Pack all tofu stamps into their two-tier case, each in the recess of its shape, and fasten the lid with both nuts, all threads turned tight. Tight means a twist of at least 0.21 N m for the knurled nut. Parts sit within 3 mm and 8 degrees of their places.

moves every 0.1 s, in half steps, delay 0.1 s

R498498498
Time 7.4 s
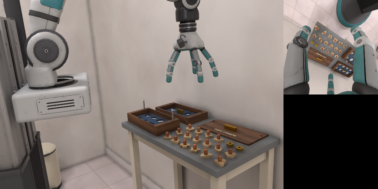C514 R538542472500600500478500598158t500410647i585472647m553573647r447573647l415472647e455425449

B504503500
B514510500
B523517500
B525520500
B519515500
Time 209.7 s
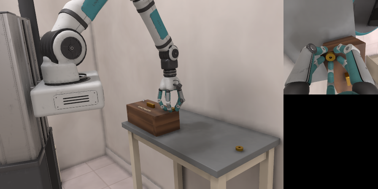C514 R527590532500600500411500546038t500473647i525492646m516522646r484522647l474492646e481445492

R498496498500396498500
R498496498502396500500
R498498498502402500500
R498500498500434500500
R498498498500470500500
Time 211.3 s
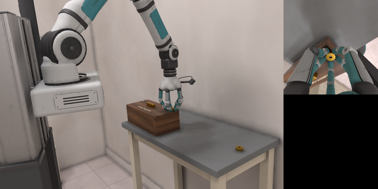C514 R526590532500600500412499452025t500480647i519494646m512517647r488516647l480494647e481445492

R498498498500522498500t500506496i494502496m496494495r505494495l507502496
R498498498500542498500t500509495i490503494m493491493r507490493l510503494
R498498498502564500500i491503495
R498498498502584500500i491503495m493491494l509503495
R498496498500598500500i492503496m494493495r505492495l508502496
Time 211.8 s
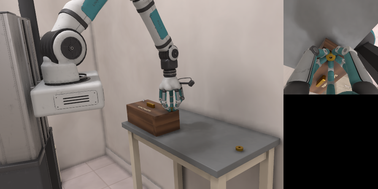C514 R526590532500600500400500498022t500481646i518494645m512516645r490515646l482494645e481445491

R498496498500602500500i491503495m493491494r506490494l509503495
R498496498500604500500t500510495i490504494m492490493r507489493l511503494
R498496498500604500500i489504494
R498496498500602500500
R498496498500602500500
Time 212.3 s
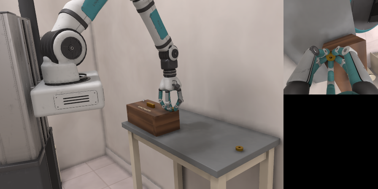C514 R526590532500600500442500581022t500481646i518494645m512516645r490515646l482494645e481445492

R498496498500604500500
R498496498500604500500
R498496498500604500500
R498496498502604500500
R496496497502602500500
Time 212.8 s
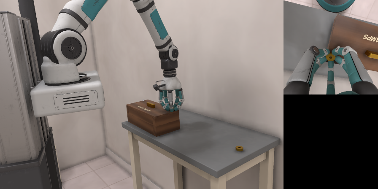C514 R526590532500600500534500594022t500481646i518494645m512516645r489515646l482494645e481445492

R496496497500602500500
R498496498500604500500
R498496498500604500500i490503495l511504494
R498496498500602500500
R496496497500602500500
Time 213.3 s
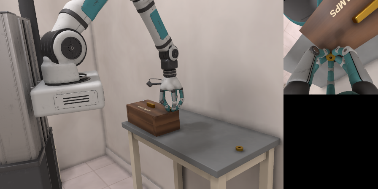C514 R526590532500600500597500525022t500481646i518494645m511516645r489515646l482494645e481445492

R496496497500604500500
R498496498500604500500
R498496498500604500500m491490493r506488493
R498496498502604498500
R498498498500602498500
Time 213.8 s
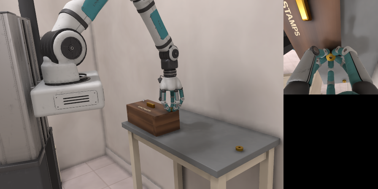C514 R526590532500600500575500434022t500481646i518495645m511516645r489515646l482494645e481445492

R498496498500602500500
R498496498500604500500
R498498498500604500500
R498496498500602500500
R498496498500602500500
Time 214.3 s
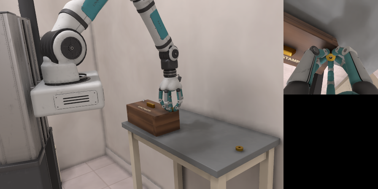C514 R526590532500600500488500401022t500481646i518495645m511516645r489515646l482494645e481445492

R498498498500596498500
R498496498500560498500
R498496498500522500500
hold
hold
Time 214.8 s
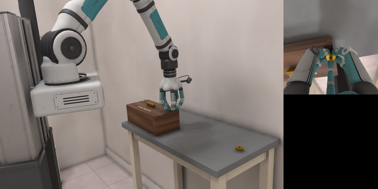C514 R526590532500600500445500416022t500481646i518495645m511516645r489515646l482494645e481445492

hold
Ri490502495m493489494
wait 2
R498496498
hold
Rt500507496i494501497m495493496r504493496l506503497
hold
R498496498500502500500t500504498i497500499m497497498r502496498l503502498
R498496498500504500500t500501500i499500500m500499500r500499500l501500500
R498496498500504500500t500499500i501500500m500501500r500501500l500500499
R498496498500504500500l499500500
R498496498500506500500t500499499i501500499m500501499r499500499
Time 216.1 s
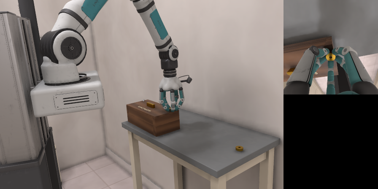C514 R526590532500600500443500418025t500479647i519494646m513517646r489516646l480494646e481445492

R498496498500506500500m501501500r499501500l499500500
R498498498500506500500t500495500i505499500m503504500r496504500l496498500
Rt500494500i506498501m503504500r496505500l495498500
R498498498502480500500
R500498498502438500500l497499501
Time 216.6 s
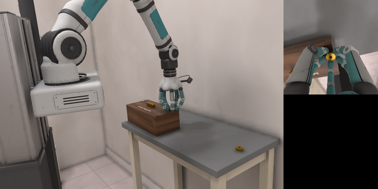C514 R526590532500600500441499419035t500474646i524493646m515520646r485520646l477492646e481445492

R500498498500408498500m501501501r499502501
R498498498500398498500
R496496497500396500500i500500501
R498498498500396500500
R498498498500398500500
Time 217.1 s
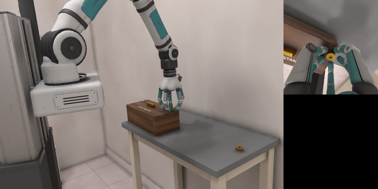C514 R526590532500600500524500403039t500472646i526492646m516522647r484522647l474491646e481445492

R498498498500398500500
R498498498500396500500
R498498498500396500500
R498498498500396500500
R498498498500398500500
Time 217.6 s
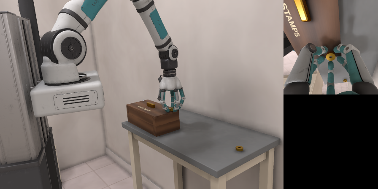C514 R526590532500600500594500465039t500472646i526492647m516522647r484522647l474491646e481445492

R500498498500398500500
R500498498500396500500
R498498498500396500500
R498498498500396500500
R498498498500396500500
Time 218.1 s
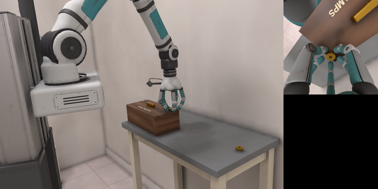C514 R526590532500600500582500558039t500472646i526492647m516522647r484522647l474491646e481445492

R498498498500398500500
R498498498500398500500
R498498498500396500500
R498498498500396500500
R498498498500398500500
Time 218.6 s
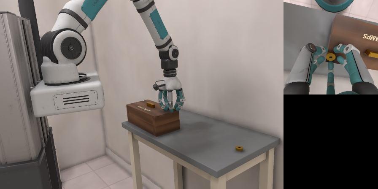C514 R526590532500600500498500600039t500472646i526492647m516522647r484522647l474491646e481445492

R498498498500398500500
R498498498500396498500
R498498498500396498500
R498496498500396500500
R498496498500396500500
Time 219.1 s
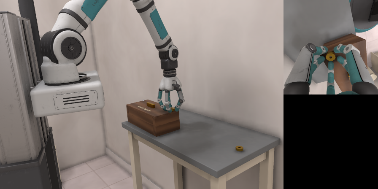C514 R526590532500600500416500555039t500472646i526492647m516522647r484522647l474491646e481445492

R498498498500408500500
R498498498500442500500
R498498498500474500500
hold
hold
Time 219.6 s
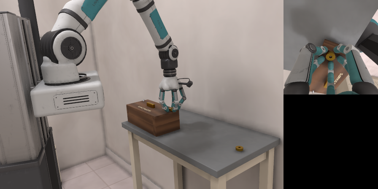C514 R526590532500600500400500500039t500472646i526492647m516522647r484522647l474491646e481445492

hold
hold
hold
R500500498
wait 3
Rt500501501i497501500m498498500r501498500l502501500
R496498499t500504501i495502500m497496500r503496500l504502500
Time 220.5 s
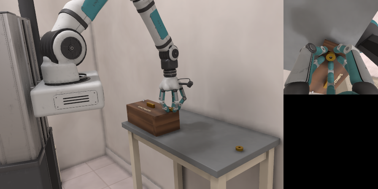C514 R527590532500600500400500501039t500473646i525492647m516521647r484522647l475492647e481445492

R496498499500502500500i494502500m497496500r503496500l505502500
R498498498t500506500i494502500m497496500r503496500l505502500
Ri498500500m498498500l503501500
Rt500507497i491503496m495493496r505493496l508502496
R498498498502502500500t500512494i483505490m490486491r510486491l516505491
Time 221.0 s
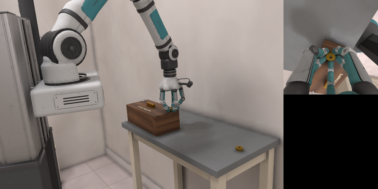C514 R526590532500600500400500502026t500479647i519494647m512516647r488517646l481494646e481445492

Rt500509496i487504493m492490494r507490494l511504494
R498496498500502500500t500509495i487504492m492490493r507489493l512504493
R498496498500508500500t500510494i485505491m492488492r508488492l514504492
R498496500500542500500
R498496500500580500500t500511494i485506491m491487492r508487492l515504492
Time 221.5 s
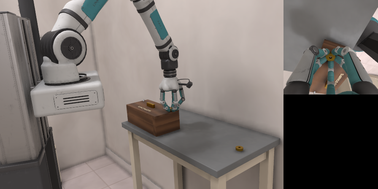C514 R526590532500600500401500516022t500480646i517494646m511515645r489516645l482494645e481445492

R498496498500598500500t500513493i481508488m489485489r510484489l518505489
R498496498500600498500t500516491i478509485m486482486r512480486l522506486
R498496498500600500500t500518490i476510483m485480484r513479484l524507484
R498494498500602500500
R500494498500602500500m487481485r513479485
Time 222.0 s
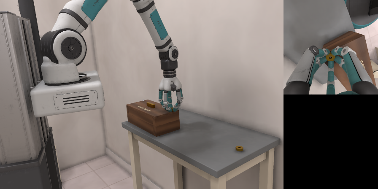C514 R526590532500600500454500589021t500481645i516494645m510514645r490515645l482495645e481445492

R498496498500600500500t500517490i477509484
R498494498500600500500
R498494498500602500500t500516490i478509485m487481486r512479485l523506485
R498496498500602500500
R498494498500602500500t500516491r511479486
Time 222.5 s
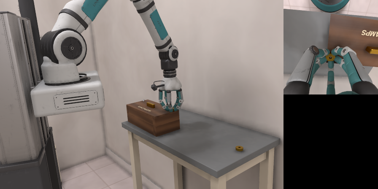C514 R526590532500600500546500589021t500481645i516494645m510514645r490516645l482495645e481445492

R498494498500600500500
R498494498500600500500
R498494498500602500500
R499494496500602498500i479510486m488482487l523505486
R499494496500600498500
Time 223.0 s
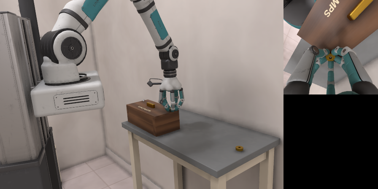C514 R526590532500600500599500514021t500481645i517494645m510514645r490515645l482495645e481445492

R498494498502598500500r510479486
R498494498502592500500t500515491l522505486
R498494498500586500500i480511486
R498494500500582500500m487484487r508479487l522503487
R498494500500580500500
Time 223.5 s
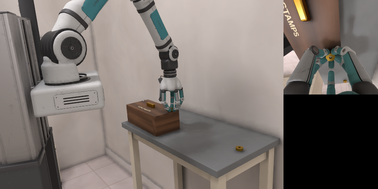C514 R526590532500600500577500436021t500482645i516491646m513512645r491517645l482497645e481445492

R498494498500580500500i480516485m483486487r507477486l524499486
R498494500500576500500i480518484m481486486l524496486
R498494500500548498500i481520484m480487486l524494486
R498494498500518498500m479488486r507477486l524492486
Ri482521485m478488486l525491486
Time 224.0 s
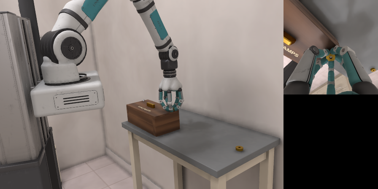C514 R526590532500600500537500407020t500482645i515489646m514511645r491515645l482499644e481445492

Ri482522484m478489486l525490486
hold
Ri482524484m477489486l525489486
R498492500m476489486l526488486
hold
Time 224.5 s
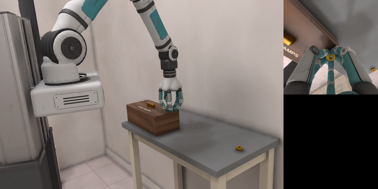C514 R526590532500600500537500407020t500482645i517491646m514512645r490515645l482497645e481445492

Rt500514492m476489485l526488485
R498492498
Rt500514492i480510486m477490486r508479487
Rt500514492i481506487m479489486r508481487l525491485
R498498498500500500500i481504488m480489487r508482488l525492486
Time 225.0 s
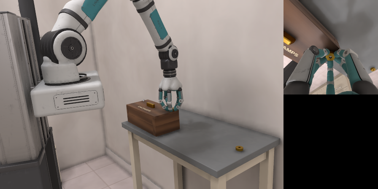C514 R526590532500600500537500407020t500481645i518502645m510514645r489513645l482495645e481445492

hold
R498496500i481503488r509483488
Ri480502488m481490487r510484488
Rt500509496i488501494m488493493r506490494l515500493
Rt500502499i498501499m498499499r501498499l503499499
Rt500499500i500501500m500501500r499500500l500499500
Ri501500500m500501500r499500500l500498500
Rt500499499l500498499
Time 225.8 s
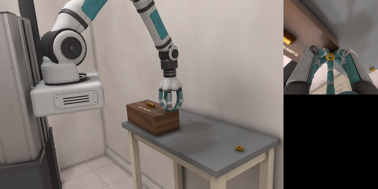C514 R526590532500600500538500407024t500479646i519502646m512515646r488515646l480495646e481445492

Ri501500499m500501499r499500499l500498499
Rt500496500i504499499m501503499r498502499l497497499
Rt500493501i508494500m505508500r495507499l493496500
Ri507492501m505508500r496508500
Rt500496501i505492502m504506501r497506501l495499501
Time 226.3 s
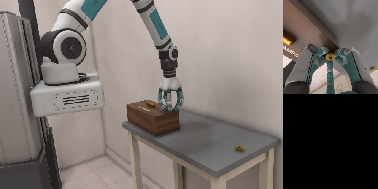C514 R526590532500600500537500407037t500473646i525497645m515521645r484520645l474491646e481445492

Ri502495501m502502501l498500501
Rt500499500i501497501r500501501
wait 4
R498500498500502500500
R498502498502504500500
hold
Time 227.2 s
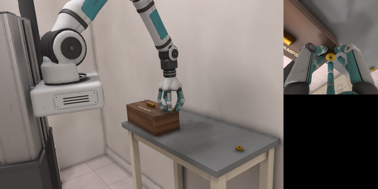C514 R526590532500600500536500407042t500471646i527492646m517523646r483523646l472491646e481445492

hold
R500476498i501499500
R505456493500498500500
R529458467500486500500
R552476441500470500500
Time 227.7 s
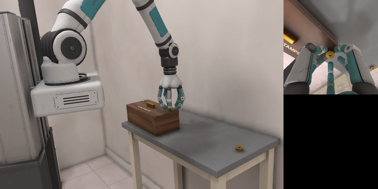C514 R528585531500600500537500407042t500471646i528491647m517523646r483523646l472491647e480442488

R569498428500452500500
R570516424500436500500
R568526424498430500500
R568530424498428498500
R568534426500428498500
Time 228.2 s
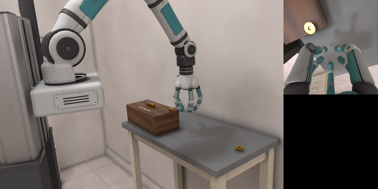C514 R546588511500600500579500439042t500471646i528491647m517523646r483523646l472491647e491446480

R568536426500430500500
R568536426500430500500
R565536427500428498500
R565536427500428498500
R565536427498428498500
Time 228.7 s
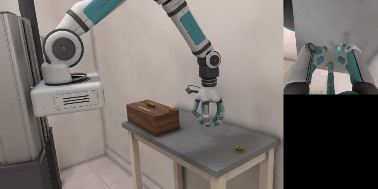C514 R564598491499600501600501501042t500471646i528491647m517523646r483523646l472491647e504457471

R568536426498430498500
R565536429500432498500
R555532439500446498500
R540528453500466500500
R521520474500484500500
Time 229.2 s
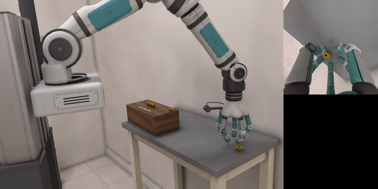C514 R581608473500600500583500556042t500471646i528491647m517523646r483523646l472491647e514470462

R506512491498494498500
hold
R496500501
hold
hold
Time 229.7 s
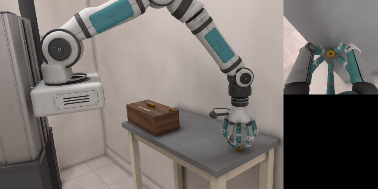C514 R582610471500600500580500559042t500471646i528491647m517523646r483523646l472491647e515471462

R498508498t500501500i499501500m499499500r501499500l502500500
R499518496t500504500i495502500m497497500r503497500l505501500
R499520496
R500514498t500504500i495501500m497497500r503497500l505502500
R498508500t500504500i495501500m497496500r502496500l505502500
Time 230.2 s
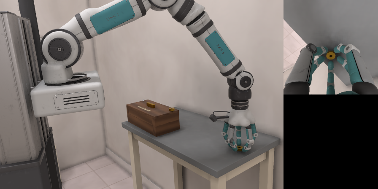C514 R582614470500600500580500559035t500475646i524492647m515521646r485521646l476492647e516474462

Rt500504500i495501500r502496500l505502500
Rt500504500i495502500m498496500r502496500l505502500
Rt500504500i495502500m497496500r503496500l505502500
Rt500504500i495502500m497496500r503496500l505502500
Rt500499500i500500499m499498500r500501500l500500499
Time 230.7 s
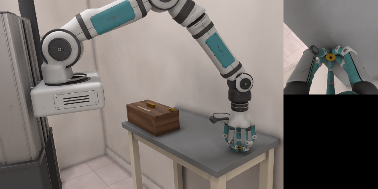C514 R582615470500600500580500559025t500480647i519494647m512517647r488517647l481494647e516474462

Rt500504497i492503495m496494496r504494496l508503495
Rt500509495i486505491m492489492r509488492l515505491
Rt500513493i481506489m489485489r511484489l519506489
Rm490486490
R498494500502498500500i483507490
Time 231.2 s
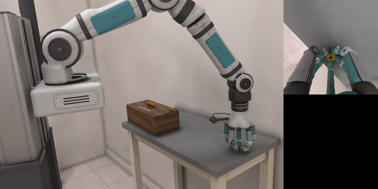C514 R582615471500600500580500559022t500481646i517493646m511515646r489515646l483495646e516475462

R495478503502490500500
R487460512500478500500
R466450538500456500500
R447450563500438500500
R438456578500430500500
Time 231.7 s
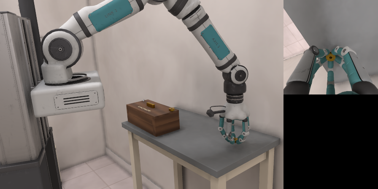C514 R576606479500600500558500581022t500481646i517493646m511515646r488515646l483495646e511465466

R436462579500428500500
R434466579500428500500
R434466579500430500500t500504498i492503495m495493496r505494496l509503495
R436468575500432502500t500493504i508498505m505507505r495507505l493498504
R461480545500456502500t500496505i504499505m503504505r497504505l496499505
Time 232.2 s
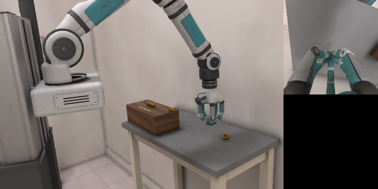C514 R559596501501600499495501600007t500487643i509496642m506509642r493509642l491496643e500454477

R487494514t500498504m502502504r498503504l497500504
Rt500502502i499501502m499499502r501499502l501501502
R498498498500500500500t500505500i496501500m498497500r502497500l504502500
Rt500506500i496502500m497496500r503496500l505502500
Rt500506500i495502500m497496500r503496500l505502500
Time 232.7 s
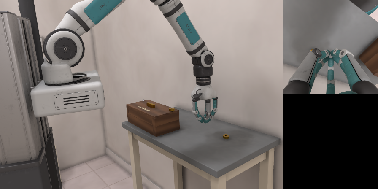C514 R557596503500600499488501599010t500487647i511496647m507510647r492511647l490497647e498453478

Rt500506500i495502500m497496500r503496500l507502502
Ri494502501m497496500
R503494496500496500500t500498499i503499499m501501499r499501499l497499498
R509490496500488500500t500494498i506498498m503504498r497503498l490496498
R530504494500468500500t500489499i510497497m505507497r495506498l488496496
